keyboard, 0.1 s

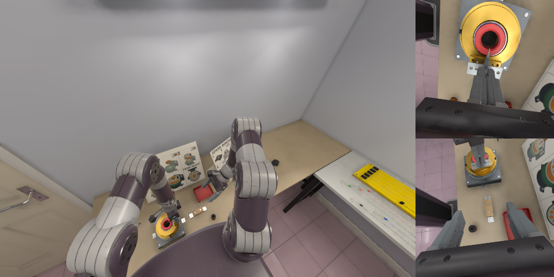R -3 734 342, -59 75 -29, -45 -1 89, 75. L -181 815 256, 0 100 -1, -50 1 87, 5. Base. Camera 947, 0 69 72, 100 0 0

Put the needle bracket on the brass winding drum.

L> f1 x5
